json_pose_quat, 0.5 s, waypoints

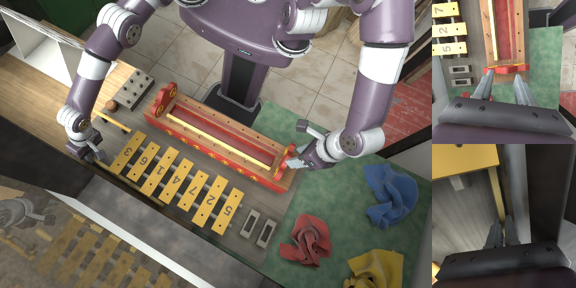R 679 -222 821, 24 -4 -97, 97 -3 24, 11. L 393 369 995, 0 -27 -96, -97 24 -7, 45. Base. Camera 716 249 1675, -33 -14 -93, -50 87 5
{"right": {"position": [0.679, -0.222, 0.821], "rotation": [0.101, 0.712, 0.691, 0.073], "gripper": 0.011}, "left": {"position": [0.393, 0.369, 0.995], "rotation": [0.083, 0.604, -0.785, 0.111], "gripper": 0.045}, "base": [0.000, 0.000, 0.000]}

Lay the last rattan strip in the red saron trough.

{"right": {"position": [0.680, -0.371, 0.928], "rotation": [0.226, 0.644, 0.730, -0.032], "gripper": 0.000}, "left": {"position": [0.393, 0.368, 0.995]}}
